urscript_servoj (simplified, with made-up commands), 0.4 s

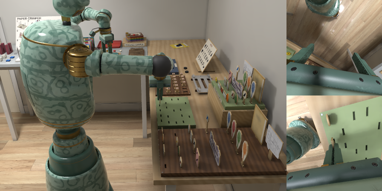R joints 95 29 -105 97 -121 87 -22, 487 -126 48, 0 0 -100, 91 -42 0, 3. L joints 112 61 -89 141 -113 114 -137, 320 222 221, 0 0 -100, 0 100 0, 110. Torso joints 306. Base. Camera -122 -1271 748, 36 81 -47, 91 -42 -2
right: servoj([1.6629, 0.5144, -1.8411, 1.6859, -2.1034, 1.5228, -0.3916])
right: rq_move(248)
left: servoj([1.9614, 1.0648, -1.5586, 2.4639, -1.9731, 1.9811, -2.3874])
left: rq_move(0)
set_torso([0.306])
set_base([0.000, 0.000, 0.0000])

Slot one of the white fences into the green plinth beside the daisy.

right: servoj([1.6332, 0.5084, -1.8491, 1.6682, -2.1179, 1.4966, -0.3846])
right: rq_move(255)
